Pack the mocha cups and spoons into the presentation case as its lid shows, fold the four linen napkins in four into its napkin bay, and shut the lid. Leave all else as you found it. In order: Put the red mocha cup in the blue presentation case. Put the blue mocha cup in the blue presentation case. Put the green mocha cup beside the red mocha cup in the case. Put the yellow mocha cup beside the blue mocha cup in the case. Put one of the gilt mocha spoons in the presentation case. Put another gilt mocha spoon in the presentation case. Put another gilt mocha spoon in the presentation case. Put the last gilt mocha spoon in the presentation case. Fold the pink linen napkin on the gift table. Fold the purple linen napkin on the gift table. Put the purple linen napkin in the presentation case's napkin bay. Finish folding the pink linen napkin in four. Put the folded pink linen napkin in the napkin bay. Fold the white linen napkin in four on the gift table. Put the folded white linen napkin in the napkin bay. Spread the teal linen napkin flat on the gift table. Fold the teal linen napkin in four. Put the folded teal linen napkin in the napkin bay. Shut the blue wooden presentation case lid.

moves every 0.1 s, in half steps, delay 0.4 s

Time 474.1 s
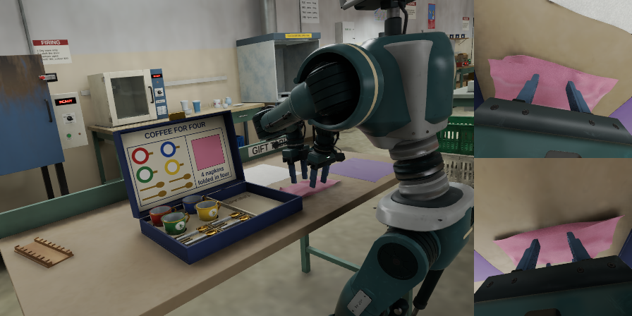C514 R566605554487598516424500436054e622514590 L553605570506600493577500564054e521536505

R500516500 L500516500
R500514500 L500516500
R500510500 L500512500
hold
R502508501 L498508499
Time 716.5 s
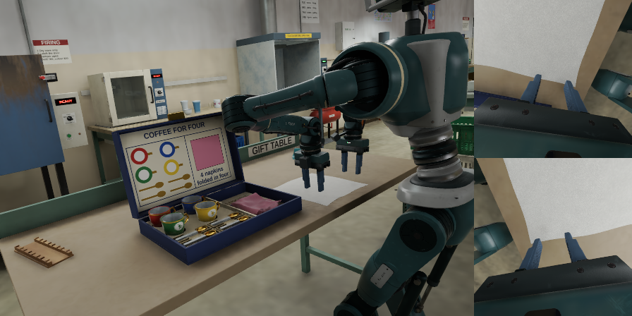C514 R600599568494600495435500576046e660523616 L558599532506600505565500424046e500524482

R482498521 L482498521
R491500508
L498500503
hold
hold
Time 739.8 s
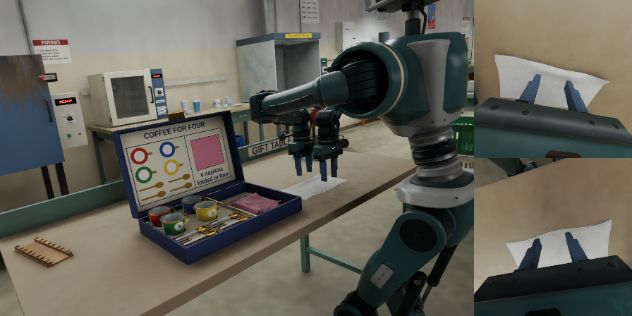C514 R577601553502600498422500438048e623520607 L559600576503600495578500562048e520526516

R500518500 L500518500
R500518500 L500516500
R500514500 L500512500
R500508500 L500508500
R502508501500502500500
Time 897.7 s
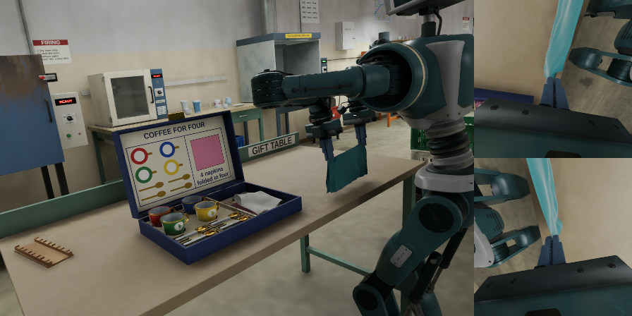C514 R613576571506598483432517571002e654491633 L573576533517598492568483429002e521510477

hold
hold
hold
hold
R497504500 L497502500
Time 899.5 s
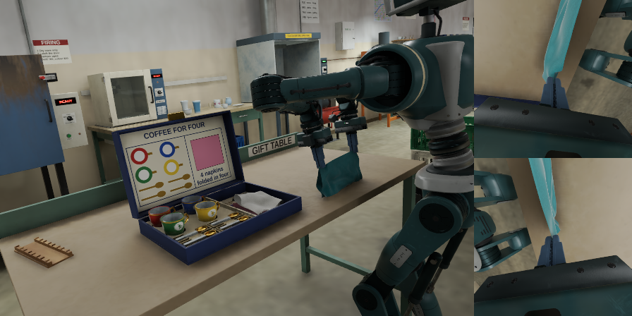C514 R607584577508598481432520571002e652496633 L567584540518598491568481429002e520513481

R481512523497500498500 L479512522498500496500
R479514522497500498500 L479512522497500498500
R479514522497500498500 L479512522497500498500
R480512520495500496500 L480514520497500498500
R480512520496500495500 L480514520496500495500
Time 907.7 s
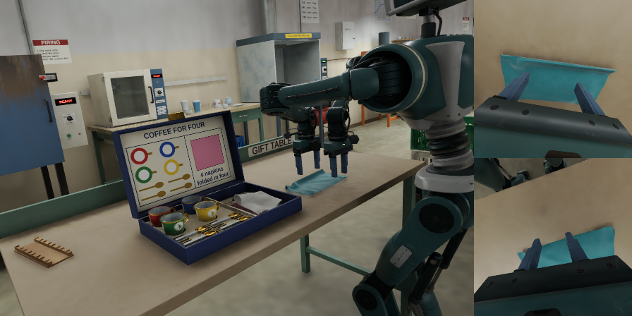C514 R587599559503600498422501437048e623506614 L565599579503600496578500563090e528521519

hold
R500502500 L500504500
R500506500 L500512500
R500512500 L501524498
R500516500 L501530498
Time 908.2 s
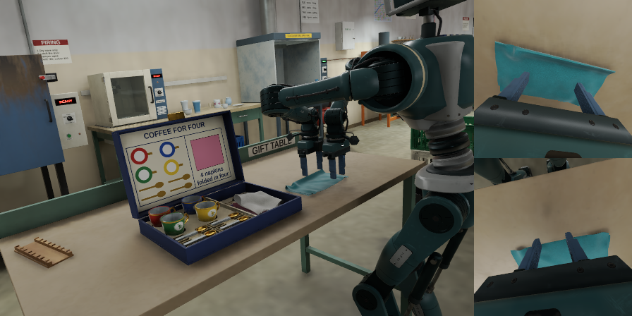C514 R586600558503600498427501432048e622507613 L568600578503600496573500568090e528521519

R500516500 L500532500
R501514498 L500528500
R501512498 L500522500
R500510500e498500499 L500516500
R500508500e496498495 L500512500
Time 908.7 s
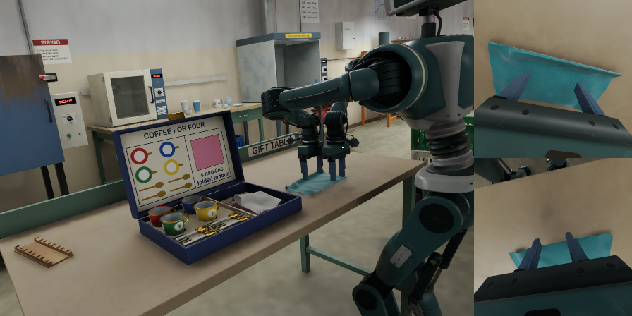C514 R586602558503600498427501432048e622508612 L568605578503600496573500568090e529524519

L500508500e500502500
R500502500
hold
hold
L498502499
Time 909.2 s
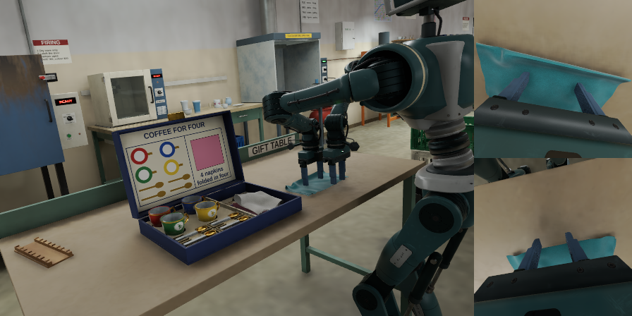C514 R586605558503600498427501432048e621510611 L568610578503600497573500568090e530527520

hold
R499500502 L497502500
R498500503 L496502502
R495500506 L495502504
R494500508 L492502507500502500500
R491500508 L491502508
R491500508 L491502508
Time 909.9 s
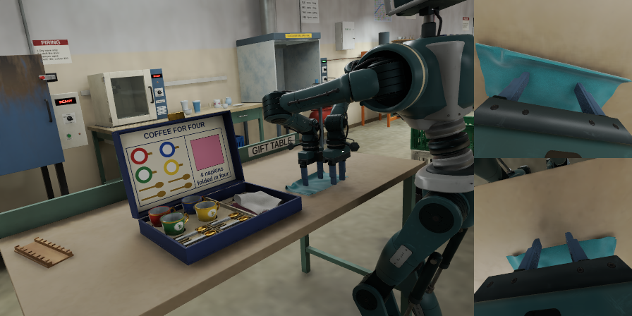C514 R586605558503600498427501432048e621509611 L568610578503600497573500568090e530526520

R491500508 L491502508498502499500
R493500510 L491502508
R491500508 L491502508500502500500
R492500507 L491502508
R494500505 L494502508
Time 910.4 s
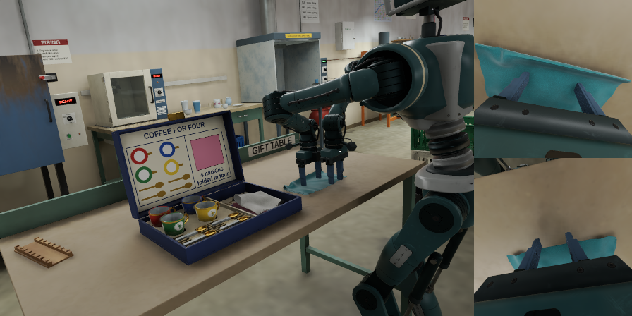C514 R584605560503600498427501432048e622510612 L566610580504600497574500567090e530526520

R496500505 L496502505
hold
hold
hold
L500498500
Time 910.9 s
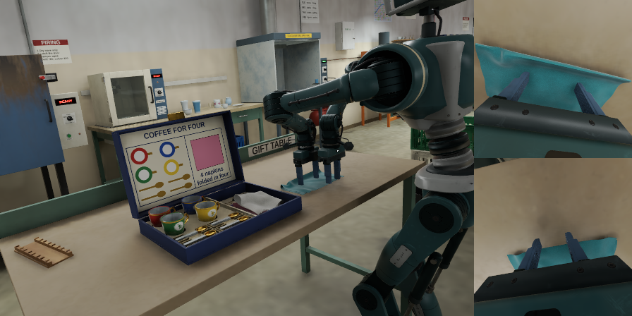C514 R583605562503600498427501432048e622510612 L564610582504600496575500566090e530527521

L499494502
R499498502 L499486502
R495496504 L496480502500502500460
R490496510502500504500 L495480504497502498460
R484498515505502506500 L494486508494500495461
R480498520506502505500 L493490510492498494500
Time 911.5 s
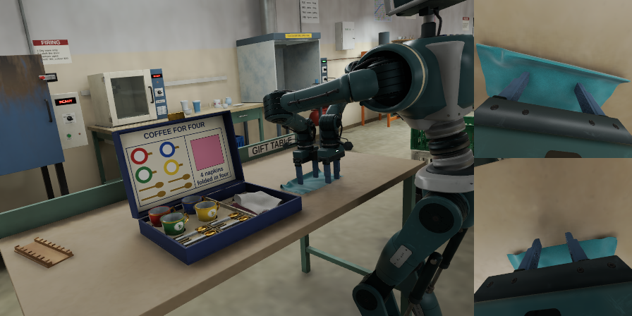C514 R582605562503600498427501432048e622510612 L564609582504600496575500567090e530526521

R479498519506502505500 L490492510493500492500
R479500519506502505500 L490494510493500492500
R479502519505502506500 L491496508495500494500
R481506519505502506500 L493502510495500496500
R485510517 L491510508497500498500
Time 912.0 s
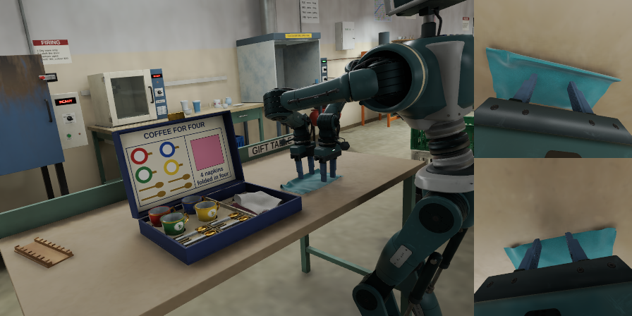C514 R579604566499600501426500433048e622509612 L562605584507599492575500566056e531525523

R490514510502500501500 L494516505
R495518506 L498518503
R499520502 L500518500500500500500
R500518500 L500518500
R501514498 L500514500
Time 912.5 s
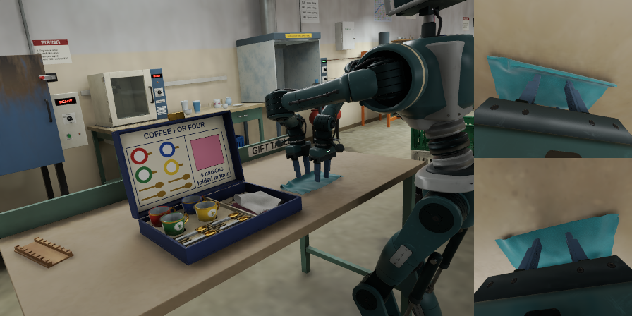C514 R574606571495600506425500434048e621509612 L560606586511599488575500566048e532526525

R500508500 L500510500
R500506500
hold
hold
R500506500500500500490 L498506499500500500490
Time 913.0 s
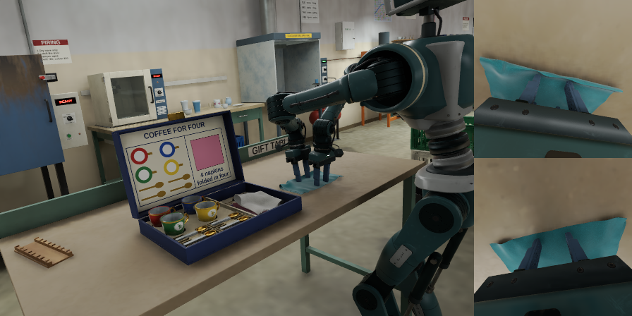C514 R574610571495600506425500434048e621512611 L560610586511599488575500566048e533528526

R500506500500500500490 L498506499500500500490
R500506500500500500490 L498506499498500499490
R502506501500500500490 L500506500498498499490
R502506501500500500490 L500506500500498500490
R502506501500500500492 L501506498501500498492
hold
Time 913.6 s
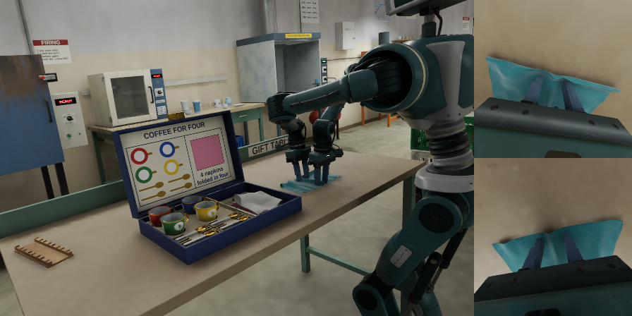C514 R573610571495600506425500434035e621512611 L560610586511599488575500566037e533528526

R500506500501500498503
L500506500
R500506500500500500490 L500506500500500500490
R502506501500500500490 L500506500500500500490
R502506501498500499490 L500506500500500500494
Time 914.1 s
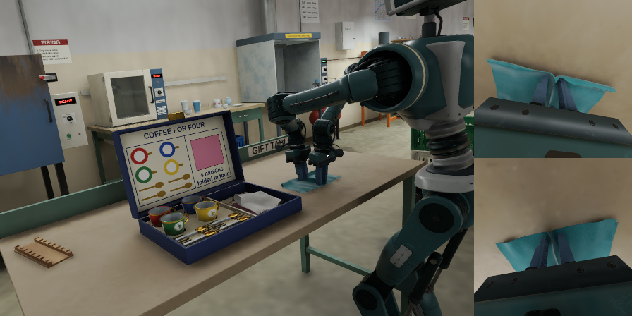C514 R573610571494600506425500434022e621512611 L560610586512599488575500566021e533528526

L498506499500500500494
hold
R501506498500500500492
R501506498500500500493
R502506501500500500494
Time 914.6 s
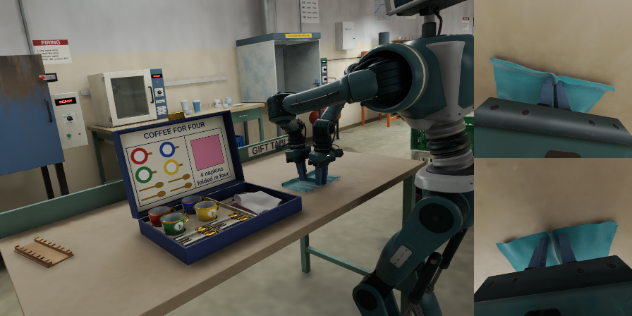C514 R573610571495600506425500434020e621512611 L560610586511599488575500566004e533528526

hold
hold
hold
hold
hold
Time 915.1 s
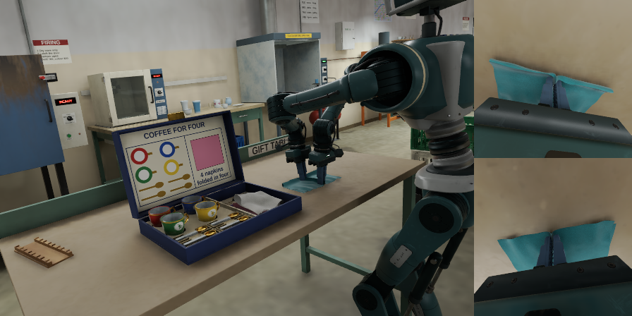C514 R573610571494600506425500434004e621512611 L560610586511599488575500566004e533528526

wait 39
R500504500 L498504499
R500500500 L498500499
R502496501 L498494499
R502490501 L498488499
R500484500 L500484500
R501484498 L500486500
R500490500 L500490500
R500494500 L500492500
hold
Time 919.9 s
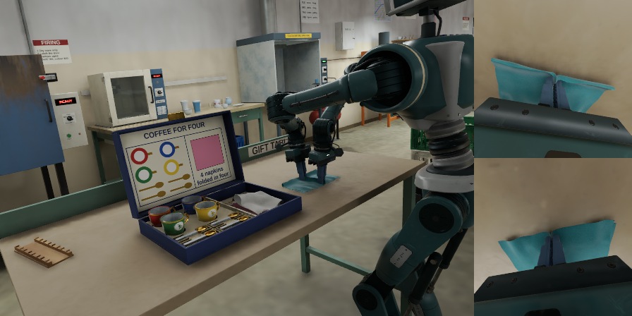C514 R574609571495600506425500434002e621512611 L560609586511599488575500566004e533528525

hold
hold
R500496500 L500496500
R500490500 L500490500
R500480500 L502480501
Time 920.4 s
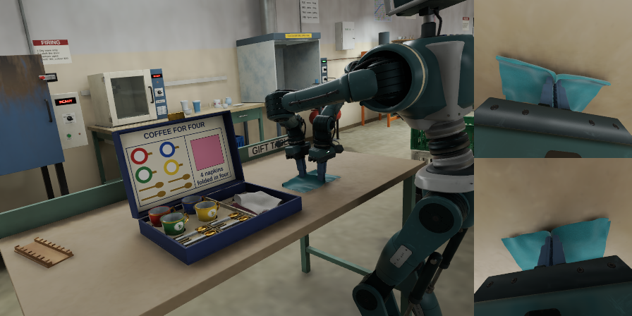C514 R574606571495600506425500434002e622510612 L560606586511599488575500566004e532526525

R500472500 L502474501
R500468500 L500468500
R500466500 L498466499
R501468498 L500466500
R500470500 L500470500
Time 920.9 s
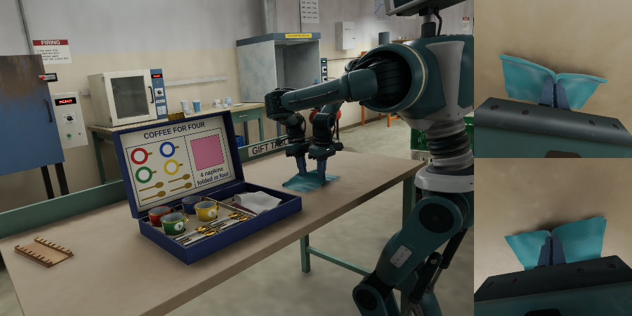C514 R574603571495600506425500434002e622508612 L560603586511599488575500566004e532525525

R500476500 L500476500
R500486500 L500486500
R500494500
R500498500 L500498500
hold
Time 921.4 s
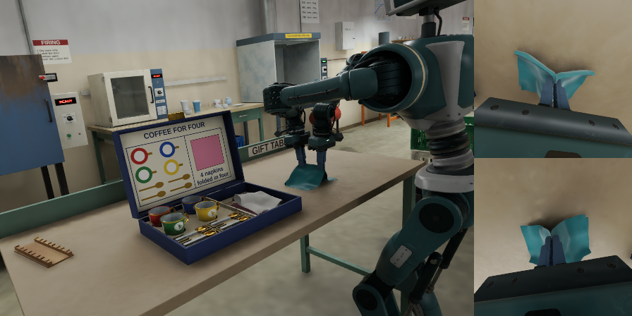C514 R574595571495600506425500434002e623503613 L560594586511599488575500566004e531521524

hold
R500496500 L501496498
R501490498 L501490498
R502478497 L504478498
R504470495 L505470496
R504466495 L504466495
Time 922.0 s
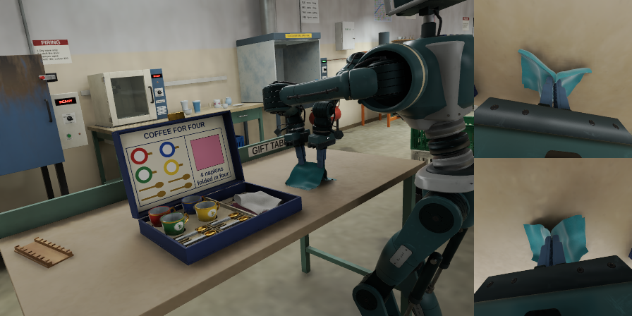C514 R574593571495600506425500434002e624502614 L560593586511599488575500566004e530520524

R504466495 L504466495
R504466495 L502464494e497476498
R503464492 L503466492
R503466490 L503466492
R502470491 L503468492498502499500
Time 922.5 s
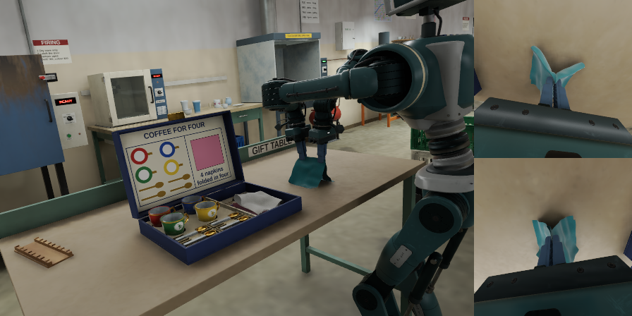C514 R574587570495600506425500434002e625498614 L561587585511599488575500566004e530517523

R500476493 L500476493
R501486496 L501486496
R500494497
L500498500
hold
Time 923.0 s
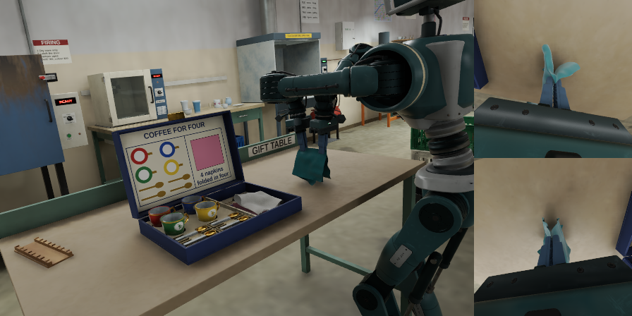C514 R575578568495600506425500434002e626493614 L561578584511599487575500566004e528512521

hold
hold
hold
hold
hold
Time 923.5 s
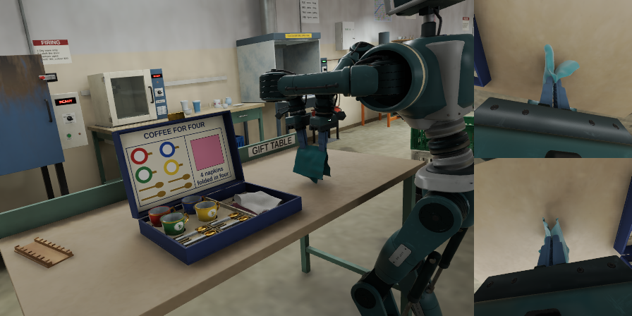C514 R575576568495600506425500434002e626492614 L561576583511598487575500566004e528511521

B500503500
B500509500
B499515500
B499520500
B499524500
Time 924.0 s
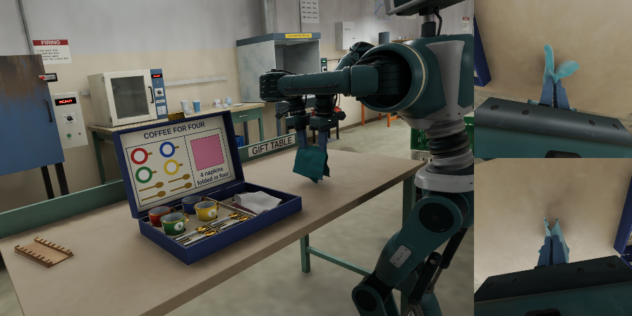C514 R575576567495600506425500434002e626492614 L561576583511598487575500566004e528511520

B499528500
B499531500
B499534500
B498536500
B498537500
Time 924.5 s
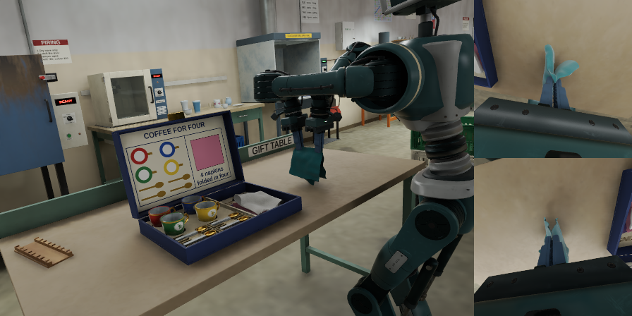C514 R569576562495600506425500434002e620492608 L556576577511598487575500566004e522511515

B498537500
B499537500
R500500500 L500500500 B499536500
B499533500
B499530500
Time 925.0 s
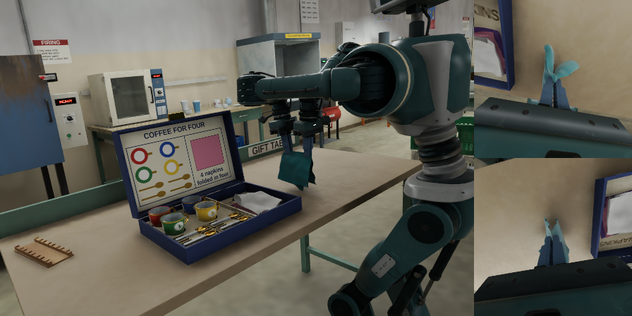C514 R556576549495600506425500434002e608492595 L543576565511598487575500566004e510511502

R502500501500502500500 B499527500
B499522500
R500500500 B499517500
B499512500
B500507500
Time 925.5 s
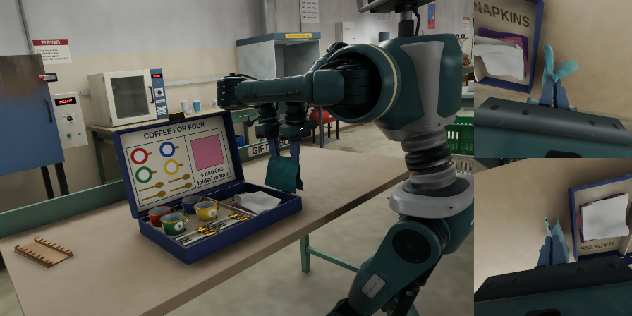C514 R543576536495600506425500434002e595492582 L530576552511598487575500566004e496511489

hold
hold
hold
hold
hold
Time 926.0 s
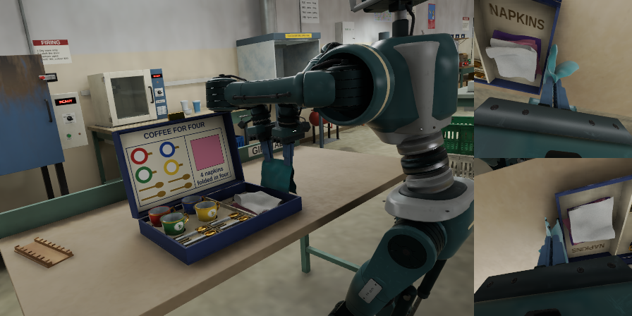C514 R537576530495600506424500434002e589492576 L524576546511598487575500566004e491511483

hold
hold
hold
hold
R503500502 L503500502 B500501500
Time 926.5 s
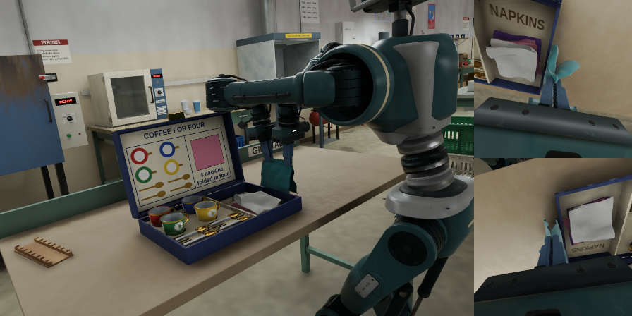C514 R537576530495600506424500434002e589492576 L524576546511598487575500566004e491511483

R505500504 L506500505 B500503500
R507500508 L507500508 B500505500
R508500509 L508500509 B500507500
R512500511 L512500511 B500508500
R514500515 L515500513 B500510500
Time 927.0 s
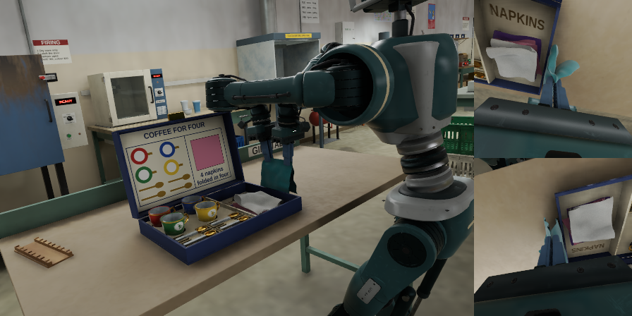C514 R537576530495600506424500434002e589492577 L524576546511598487575500566004e491511483

R517500517 L515500516 B499511500
R519500519 L517500517 B499513501
R519500519 L520500520 B499514501
R520500520 L522500521 B500515500
R523500522 L522500521 B500515500
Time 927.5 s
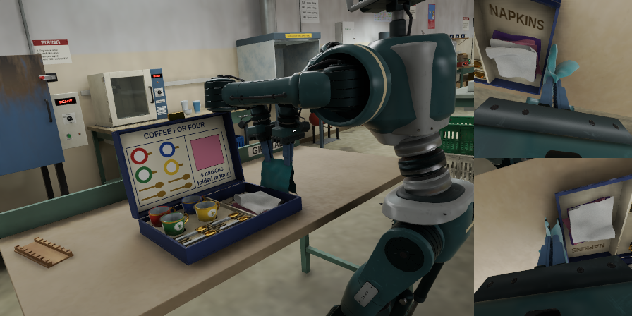C514 R537576530495600506424500434002e588492577 L524576546511598487575500566004e489511484

R525500523 L523500522 B500516500
R523500522 L523500522 B499516500
R523500522 L525500523 B499517500
R525500523 L524500525 B500517501
R524500525 L524500525 B500517501
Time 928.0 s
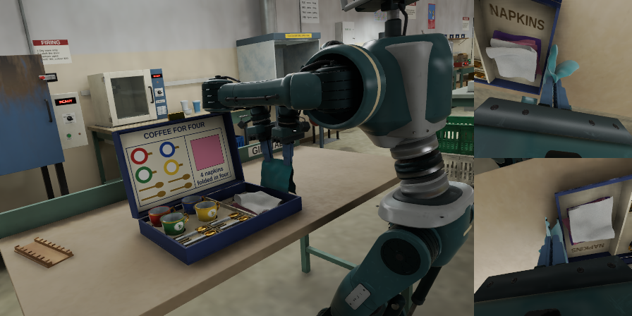C514 R537576530495600506425500434002e588491576 L524576546511598487575500566004e488511485

R522500524 L522500524 B500516500
R522500521 L522500521 B499515500
R522500521 L523500519 B499515500
R520500520e523492509 L520500520 B499514500
R518500516 L519500519 B500513500
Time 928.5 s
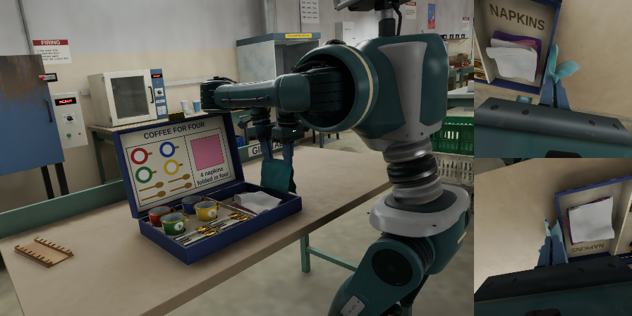C514 R537576530495600506425500434002e589490575 L523576546511598487575500566004e487512485

R517500515 L515500516 B500511501
R515500516 L515500513 B500510501
R512500514 L512500511 B500509500
R510500510 L510500510 B500507500
R508500506 L507500508 B500505500
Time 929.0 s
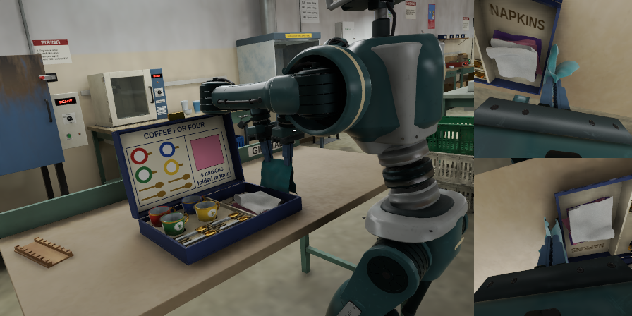C514 R537576530495600506425500434002e590489573 L524576546511598487575500566004e486512485

R506500505 L506500505 B500503500
hold
hold
hold
hold
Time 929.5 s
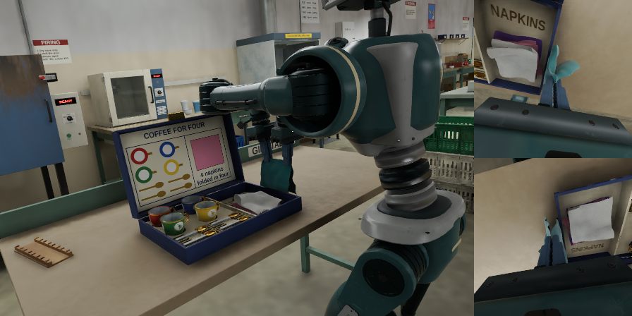C514 R537576530495600506425500434002e591489572 L523576546511598487575500566004e486513485

R497500498 L495500496
R493502492 L492502494
R486504485 L485502487
R480504480501500498500 L479504482501500498500
R475504477 L474504478
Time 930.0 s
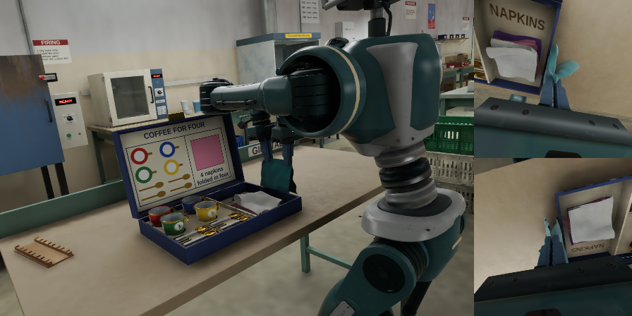C514 R537576530495600506425500434002e591489572 L524576546511598487575500566004e486513485

R473504475 L474504478501502498500
R475506477 L474506478
R477508478501502498500 L475508479501500498500
R478512479 L475512479
R478514479502500497500 L476514482504500498500
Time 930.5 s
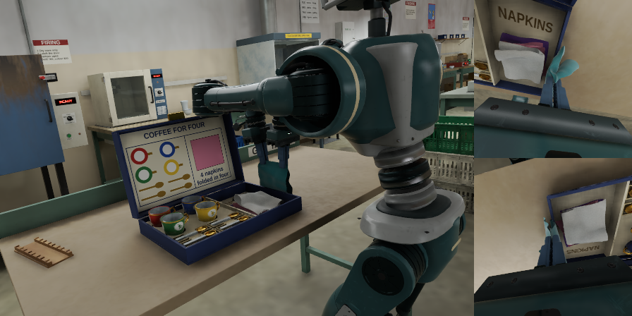C514 R532577526496600507425501434002e585489569 L519577541512598488575499566004e482513481

R480518480502498497500 L477518483504500498500
R479520482502500497500 L477520483502500497500
R480520483502500497500 L477520483502500497500
R481520481502500497500 L477520483502500497500
R480520480504500495500 L479520482505500496500
